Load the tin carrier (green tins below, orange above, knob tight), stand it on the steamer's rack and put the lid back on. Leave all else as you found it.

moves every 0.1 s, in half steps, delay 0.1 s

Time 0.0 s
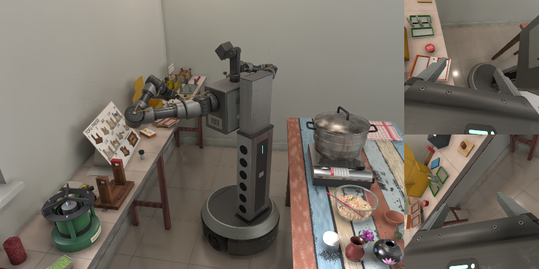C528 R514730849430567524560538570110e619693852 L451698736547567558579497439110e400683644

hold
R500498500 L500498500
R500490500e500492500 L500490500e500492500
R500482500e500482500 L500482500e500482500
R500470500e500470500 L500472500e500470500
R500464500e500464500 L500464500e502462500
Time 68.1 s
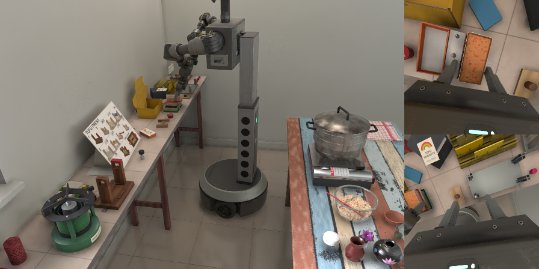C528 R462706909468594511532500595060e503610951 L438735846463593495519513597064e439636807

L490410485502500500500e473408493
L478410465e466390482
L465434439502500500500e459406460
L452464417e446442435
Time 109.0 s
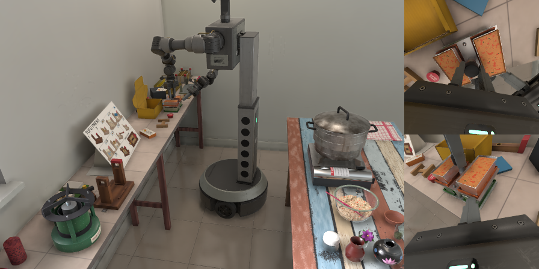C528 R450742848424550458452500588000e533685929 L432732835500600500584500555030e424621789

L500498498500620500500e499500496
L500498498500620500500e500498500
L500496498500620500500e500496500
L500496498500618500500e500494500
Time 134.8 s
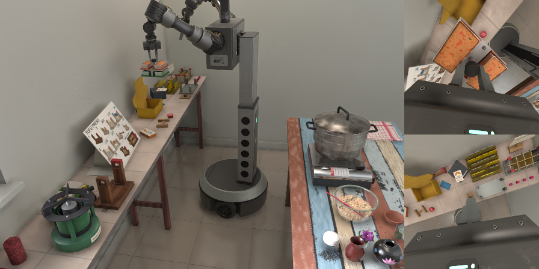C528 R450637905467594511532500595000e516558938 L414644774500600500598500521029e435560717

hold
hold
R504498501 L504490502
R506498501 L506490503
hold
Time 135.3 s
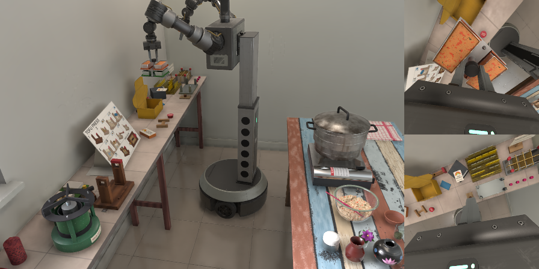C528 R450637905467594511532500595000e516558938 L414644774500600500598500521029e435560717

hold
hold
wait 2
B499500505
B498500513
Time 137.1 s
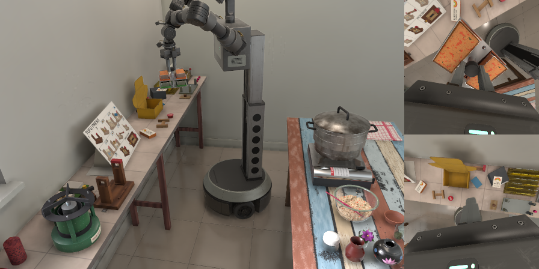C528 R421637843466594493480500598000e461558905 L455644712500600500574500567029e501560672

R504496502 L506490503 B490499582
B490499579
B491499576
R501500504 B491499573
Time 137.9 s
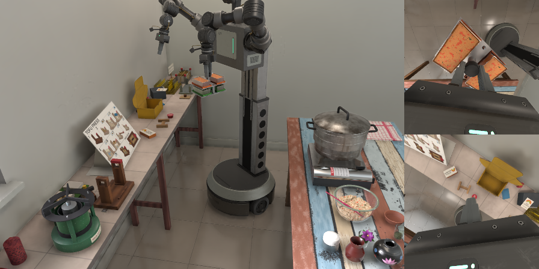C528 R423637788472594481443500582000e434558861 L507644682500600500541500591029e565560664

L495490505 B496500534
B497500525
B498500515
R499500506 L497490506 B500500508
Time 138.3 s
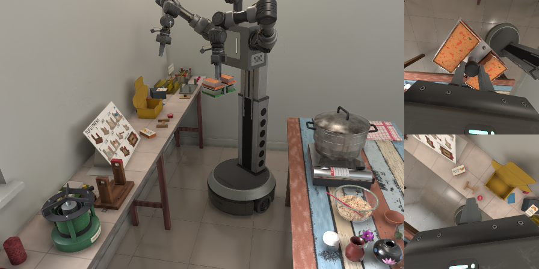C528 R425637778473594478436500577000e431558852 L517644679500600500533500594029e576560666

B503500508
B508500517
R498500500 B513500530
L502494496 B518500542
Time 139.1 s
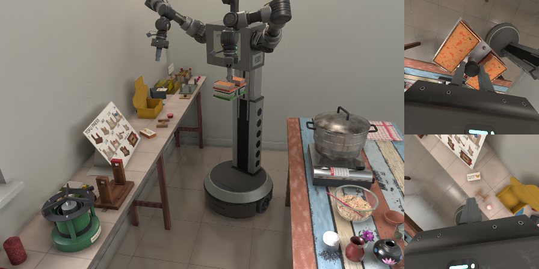C528 R424637740479594473422500562000e415558814 L535644663500600500513500599029e596560662

L502490502 B534502580
B536503582
B536503585
L504492501 B535503583
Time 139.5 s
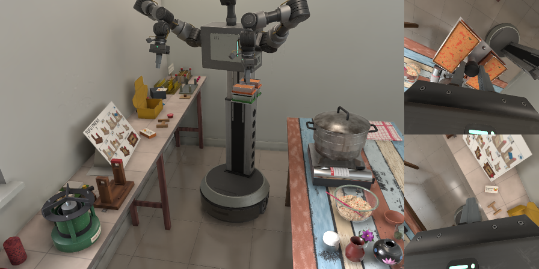C528 R432637699486594469409500542000e407558768 L558644650500600500489500599029e618560664

R504498502 B535503580
B534503577
B530502570
B527502561
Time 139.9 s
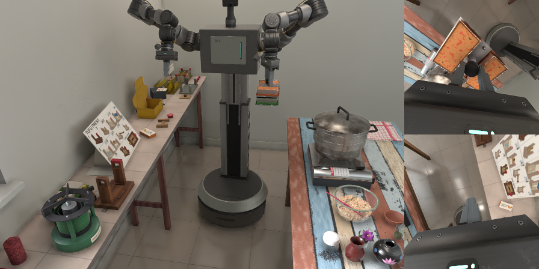C528 R450637663493594467402500521000e409558725 L583644643500600501468499595029e638560670

B524502554
R497498508 L495488507 B520501544
B515501532
R495498507 B510501521
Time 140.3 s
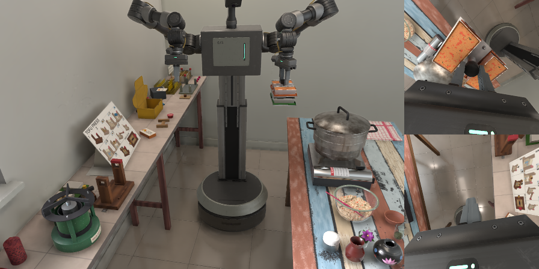C528 R463637643497594466400500508000e415558699 L598644641500600500455499589029e649560675

L495488505 B505501511
R493498509 L493488505 B502501506
B505501511
R497498506 B510501523
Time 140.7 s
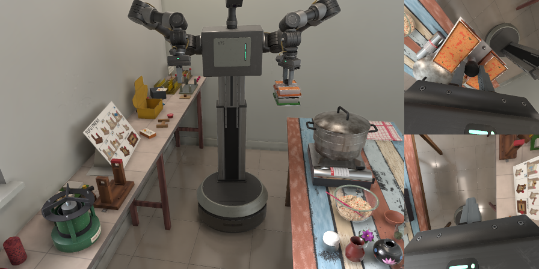C528 R466637640498594465400500505000e416558694 L601644641500600500453500588029e651560676

L504492501 B515501534
R507502493 B519501543
B523502552
R504500499 B526502558
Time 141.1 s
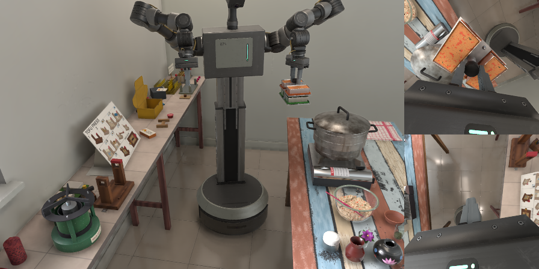C528 R482637623503594466400500492000e425558671 L616644642500600500442500581029e661560683

B529502565
L499490506 B531503569
R500498502 B533503576
B535503579
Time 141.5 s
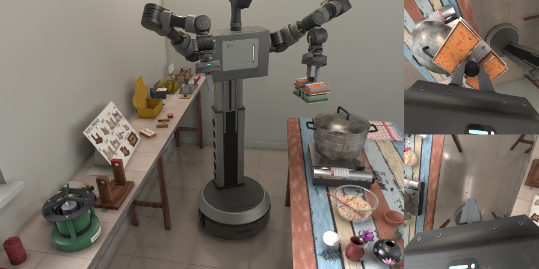C528 R512637602510594467404500471000e447558636 L639644648500600500426500568029e675560698

B537503581
B536503582
B535503582
B534503579
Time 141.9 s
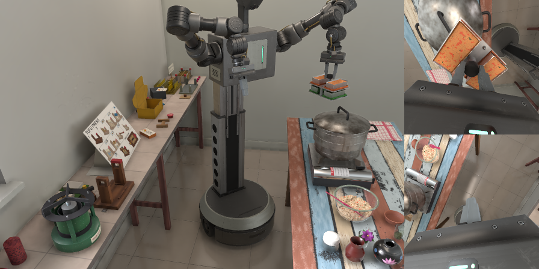C528 R553637584517594471414500449000e481558602 L665644660500600500412500548029e687560717

B532503573
B530503569
B527503562
B524502552
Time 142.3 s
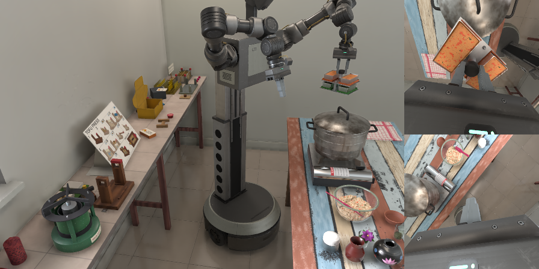C528 R590637578523594475426500432000e515558581 L683644675500600500404500528029e693560735

R492498503 L494488501 B520502544
B516502534
B511501526
L492488499 B507501515
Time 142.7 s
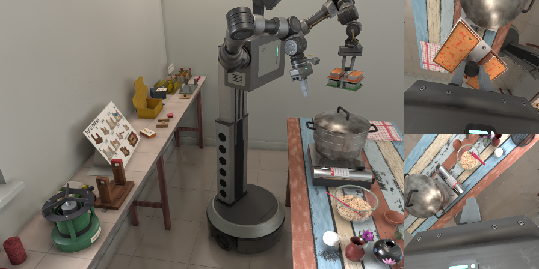C528 R609637578526594477434500425000e535558572 L692644684499600500402499518029e695560745

R490498501
L492490497
hold
hold
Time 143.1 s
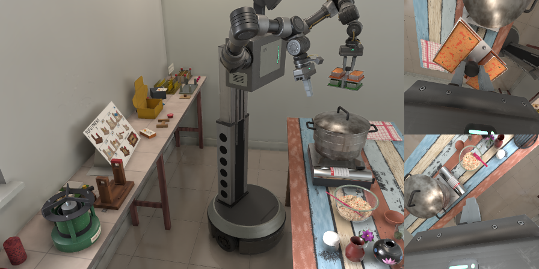C528 R610637577526594477435500424000e536558571 L692644684500600500401500517029e696560745

hold
hold
hold
hold
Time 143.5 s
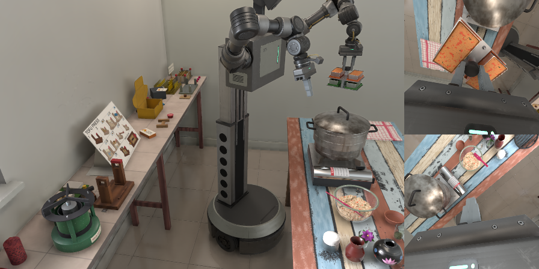C528 R611637578526594478435500424000e537558571 L693644685500600500401500517029e695560746

hold
B500500500
hold
hold
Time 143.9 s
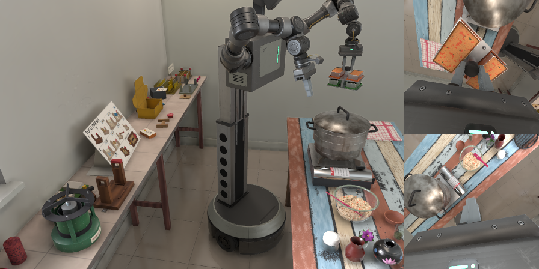C528 R610637578526594478435500424000e537558571 L692644685500600500401500517029e695560746

R510500513502504498540
R525504527504508497540
R545506546508516497540
R559508560513522496540
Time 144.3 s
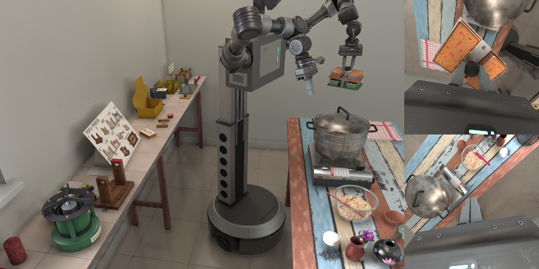C528 R615638582526594479431503428015e543557572 L692644685500600500401500517029e695560746

R574510572515524494530
R577512576515526492500e589492531
R579512577515526492500
R577512576515526492500
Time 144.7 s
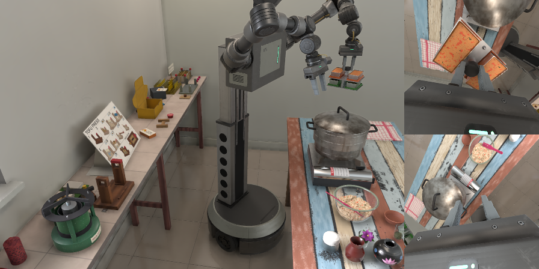C528 R631640596527595484420513442045e561556578 L693644685500600500401500517029e695560746

R577512578515526492500
R577512578515528492500
R577512576515528492500e579510544
R579516577517526492500e579514548
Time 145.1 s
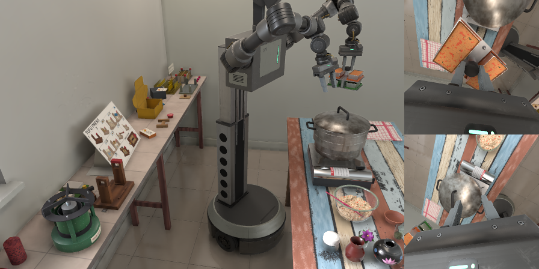C528 R647643612529595488411522460045e578558586 L692644685500600500401500517029e695560746

R574528572517526492500
R566544567515526492500
R554564553513526492500
R543574542513522494500
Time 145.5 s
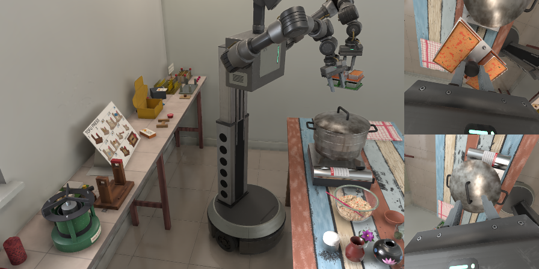C528 R661651625532595493407530479045e593565594 L693644685500600500401500517029e695560746

R530564530511518495500
R520548521509512495500
R510530513504508497500
R503516508
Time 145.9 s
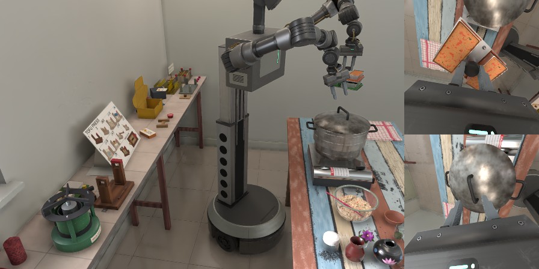C528 R666662630533594495406533490045e600574595 L693644685500600500401500517029e695560746

R499504504500502498500
hold
hold
hold
R502516498500498500500
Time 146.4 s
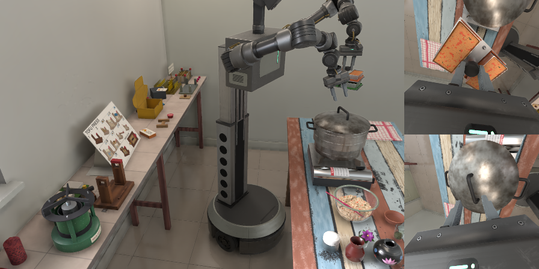C528 R666663630534594495406533491045e601575595 L693644685500600500401500517029e695560746

R508534497498494500500
R517556496498492502500
R523566495496492499500e525542507
R521564493
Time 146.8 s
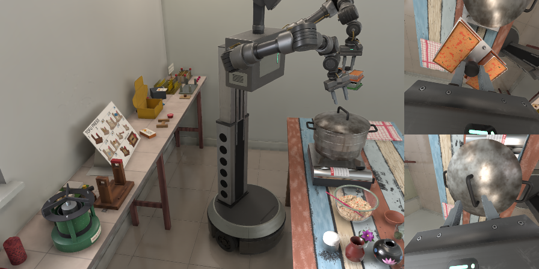C528 R669671629533594495406533487045e605582595 L692644685500600500401500517029e695560746

R517550496
R508532499
R502520500
R500508500
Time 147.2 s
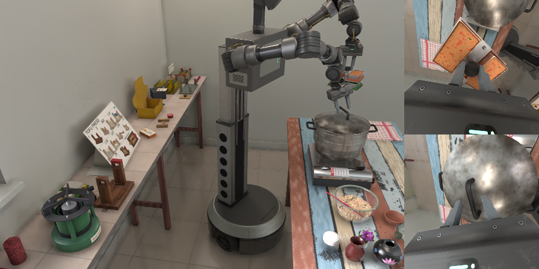C528 R673681629534594495407533486045e607588596 L693644685500600500401500517029e695560746

hold
hold
hold
R496496499500500500460
R496496499500500500460
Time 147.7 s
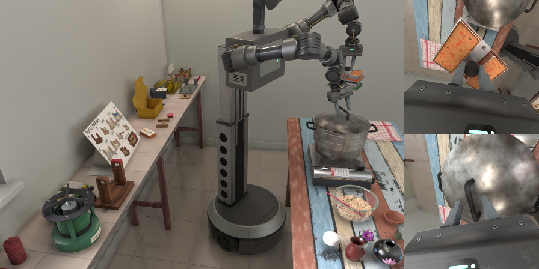C528 R673681629534594495407533486045e608588596 L693644685500600500401500517029e695560746

R496498499500500500460
R498498502500500500471
hold
hold
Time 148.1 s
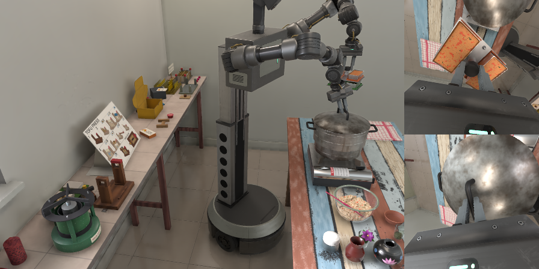C528 R673681628534594495407533486011e608588596 L692644685500600500401500517029e695560746

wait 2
R496492499
R496478499
R496456498 L494494497500506500500
R493434495 L493500491500516500500
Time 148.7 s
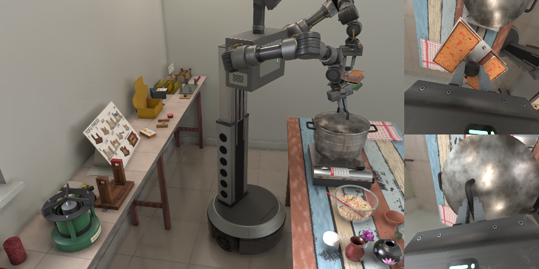C528 R673679628534594495407533486011e607586596 L693644685500600500401500517029e695560746

R475432477500504500500 L488506484500526500500
R450452447500508500500e449460459 L487510478500534500500
R431476423500510500500e435474439 L485514474500538500500
R423486410500512500500e426482430 L485514472500540500500
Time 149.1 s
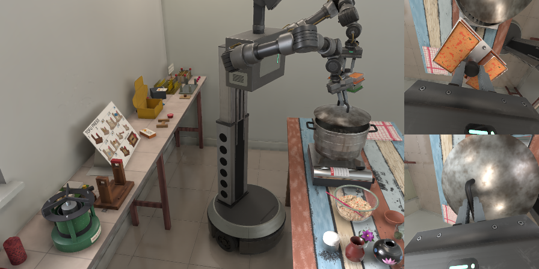C528 R667668622533594494406533489011e598578589 L691648682499600500406500535029e696562741

R423490410500512500500e424488432 L485514472500540498500
R423492412500512500500e419492435 L487514476500540498500
R424490416500512500500e417494441 L487516476500540500500
R424490416500512500500e414496445 L487516478500540500500
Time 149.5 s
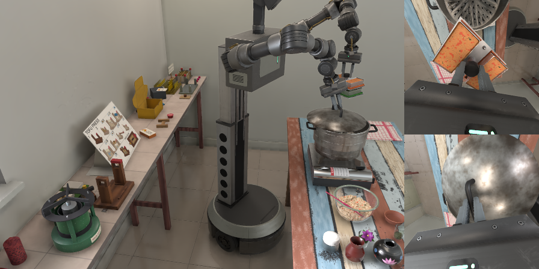C528 R652667604533594491406533497011e582576576 L689653676500600500420500560029e696563735

R424490416500512500500e410496448 L487514476500540500500
R424492414500512500500e411500454 L485514474500538500500
R424492414500514500500e409504458 L487510476500534500500
R426490416500514500500e410504464 L490506483500528500500
